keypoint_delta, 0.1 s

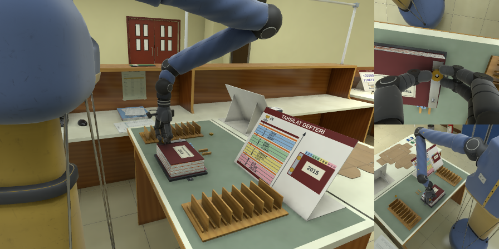R -99 446 1028, 0 100 -1, -44 0 90, 14, tips 0 -21 158, 15 14 160, -15 18 160. Base. Camera 1333, 1 33 94, 100 -3 0

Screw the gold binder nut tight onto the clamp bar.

R500501501484501511513501490t500507497i500495498m500492496 B500500500
